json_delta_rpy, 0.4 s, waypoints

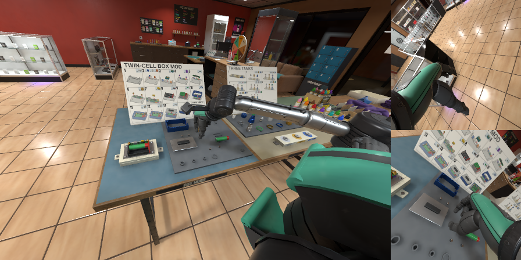R 432 -367 73, 4 -1 -100, 93 -36 4, 15, tips 15 26 124, 15 68 125, 7 44 74, -10 40 66, -22 39 60. L 477 359 297, 0 0 -100, -85 -53 0, 96, tips 15 12 123, 21 -106 124, 4 -106 125, -13 -107 122, -28 -104 102. Base. Head -40 30. Camera 131 -59 397, 58 -56 -59, -64 -76 9

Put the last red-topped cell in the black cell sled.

{"right": {"position": {"x": -48.4, "y": -108.7, "z": -17.9}, "rotation": {"roll": 0.0, "pitch": 0.0, "yaw": 0.5}, "thumb": {"thumb_x": -0.2, "thumb_y": -0.1, "thumb_z": 0.1}, "index": {"index_x": -0.1, "index_y": -0.6, "index_z": 0.0}, "middle": {"middle_x": 0.0, "middle_y": -0.4, "middle_z": 0.0}, "ring": {"ring_x": 0.0, "ring_y": 0.1, "ring_z": 0.0}, "little": {"little_x": 0.2, "little_y": -0.1, "little_z": 0.0}}, "left": {"position": {"x": -0.2, "y": 0.0, "z": 0.2}}, "base": {"forward": 0.1, "left": 0.0, "turn_left": 0.0}}
